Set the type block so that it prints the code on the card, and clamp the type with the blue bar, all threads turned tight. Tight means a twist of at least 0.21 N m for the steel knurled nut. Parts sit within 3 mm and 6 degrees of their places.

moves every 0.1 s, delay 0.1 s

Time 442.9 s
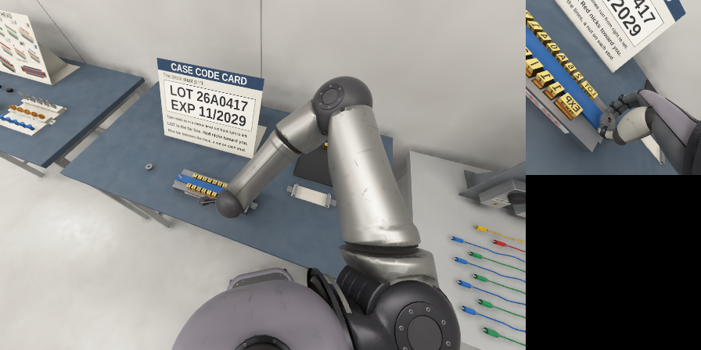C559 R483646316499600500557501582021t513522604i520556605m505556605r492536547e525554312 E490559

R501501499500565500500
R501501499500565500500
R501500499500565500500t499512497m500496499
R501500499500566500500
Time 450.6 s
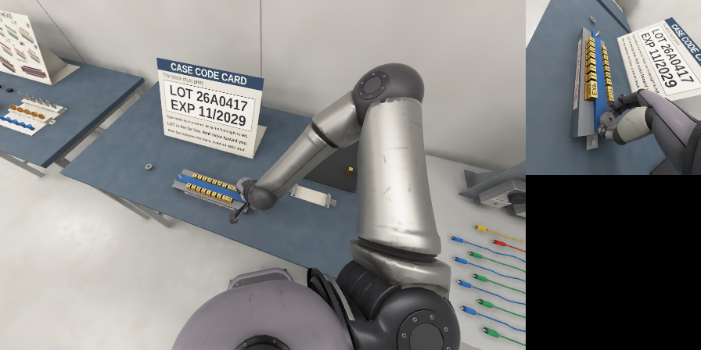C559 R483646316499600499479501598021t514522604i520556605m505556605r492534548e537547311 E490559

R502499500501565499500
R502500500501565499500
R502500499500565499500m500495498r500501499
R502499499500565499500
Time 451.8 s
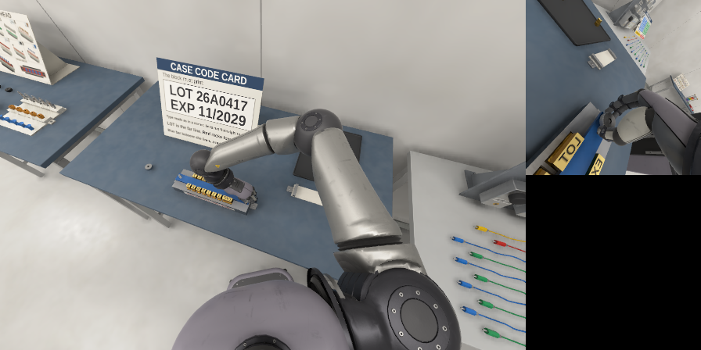C559 R483646316500600501581500441022t513521604i520555605m505555605r492536547e526569314 E490559

R501500499500565500500
R501500499500566500500
R501500499500566500500
R501499499500566501500
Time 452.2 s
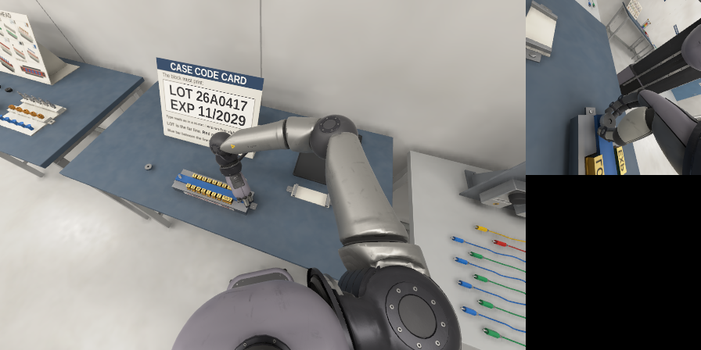C559 R483646316501600500514500401021t512521604i520555605m505555605r492536547e538572314 E490559

R501499500501565501500
R500499500501559500500
R500499500500539500500
R500499500500519501500
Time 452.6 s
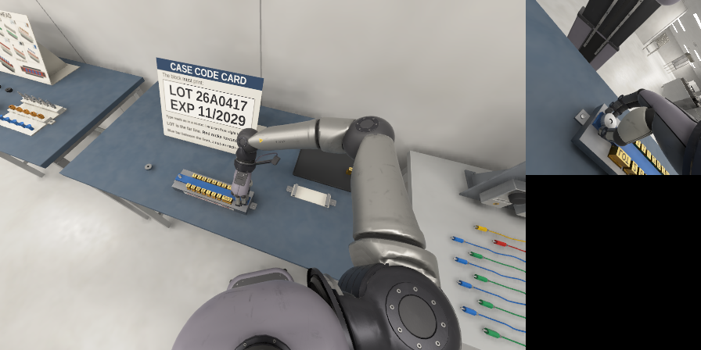C559 R483646316502600500451501413021t511522604i520555605m505557605r492536547e553571312 E490559

Rt503511497i500497499m500495498
Rt503508498i500498500m500496499
hold
hold
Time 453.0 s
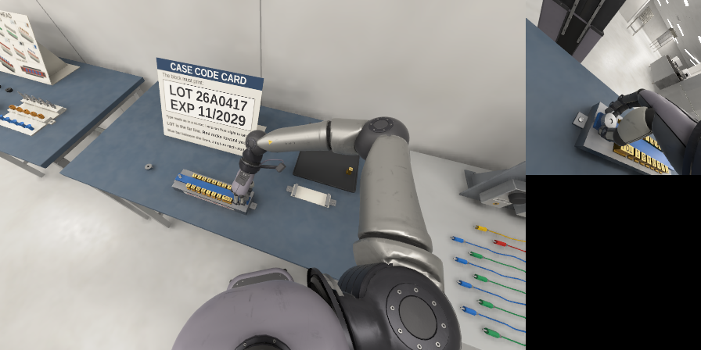C559 R483646316501600499443500418022t512522604i520555605m505557606r492536547e555570312 E490559

R499499500500497500500
R498499500500493500500t501503499i500499499m500498499
R498499500500484500500t499499500i500501500m500501500
R499499500501473500500t499498500i500502500m500502500
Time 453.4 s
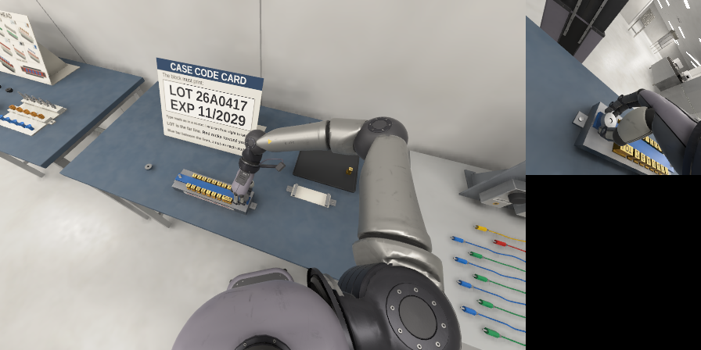C559 R483646316501600499451500413023t513522604i520557605m505558606r492536547e553571312 E490559

R499500500501457500500t499497500i500503500m500503500
R499500499501444500500t500496500i500504500m500504500
R499500499500437499500
R499499499500434499500i500503500r500499503
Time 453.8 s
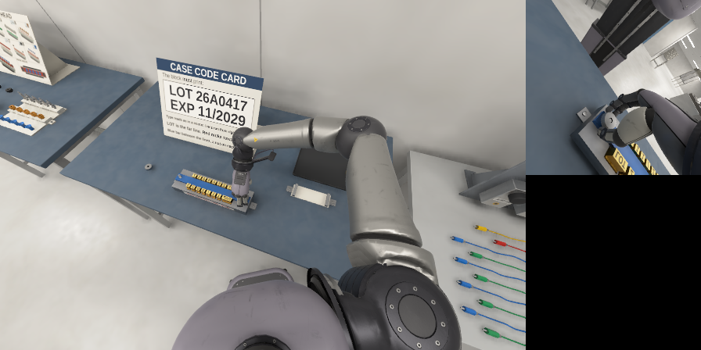C559 R483646317500600501500501400030t512519604i520560605m505562606r492536547e539572314 E490559

R499499499500433499500r500499504
R499499499500433499500r500499504
R499499499500433500500m500499499r500499505
R500499499500434500500r500499504
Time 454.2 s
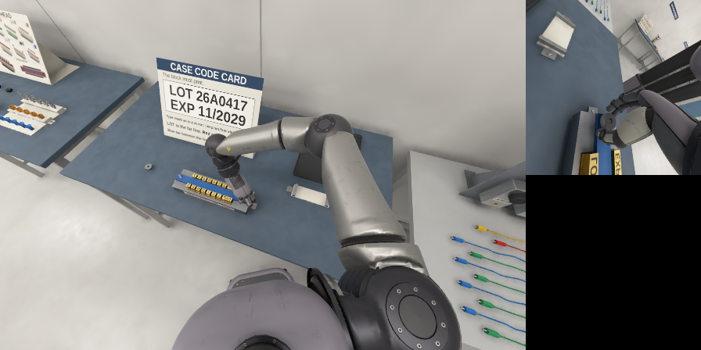C559 R483646317500600500573500432033t512517604i520562605m505563606r492535551e526570314 E490559

R500499499501434500500r500499504e486486497
R500499499501434500500
R500499499501433500500
R500499499500433499500
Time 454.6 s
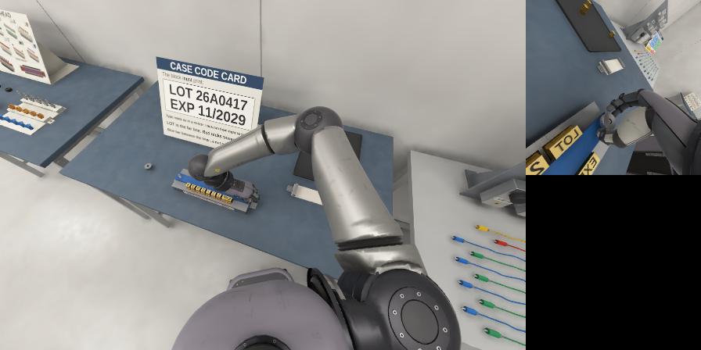C559 R483645317499600501599501517032t512517604i520562605m505562605r492533556e523562313 E490559

R500499498500434499500
R500499499500434499500
R500499499500434500500
R500500499500434500500
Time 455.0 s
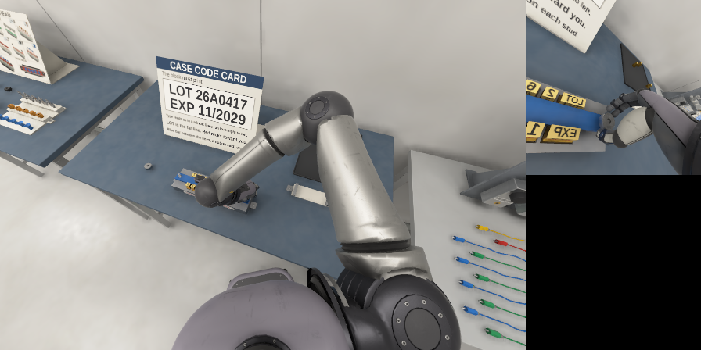C559 R483645317499600500563500578032t512517604i520562605m505562605r492533556e527554312 E490559

R500500499500434500500t500499500e531478498
R499499499500434500500
R499499499500433500500
R499499499500433500500
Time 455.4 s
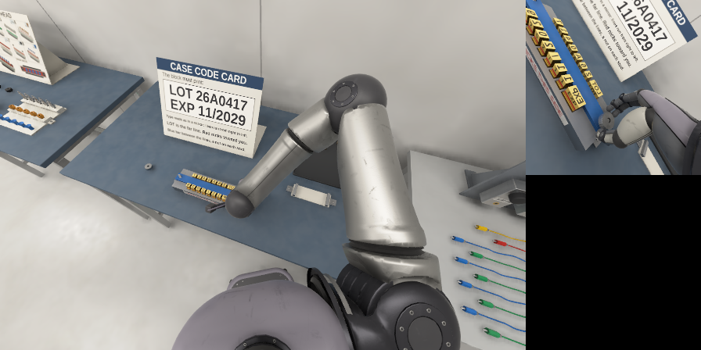C559 R483646317500600499476500597033t512517604i520562605m505562605r492533556e538547311 E490559

R500499499500433500500
R500499499500434501500
R500499500500434501500
R500500500500434500500
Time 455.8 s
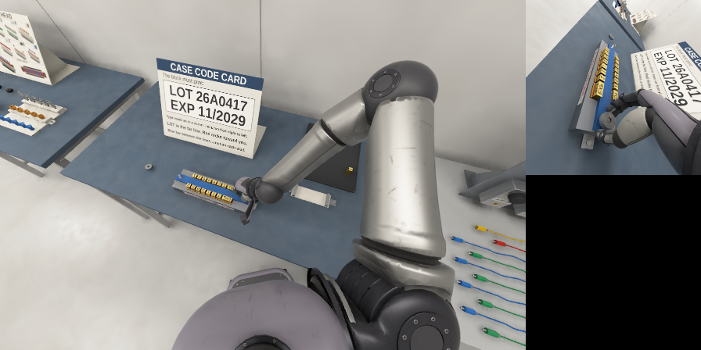C559 R483646316500600499418500557033t512516604i520562605m505562605r492533556e548543308 E490559

R501500501500434500500
R501500501500434499500e502516506
R501499502500434499500
R499499501500435500500
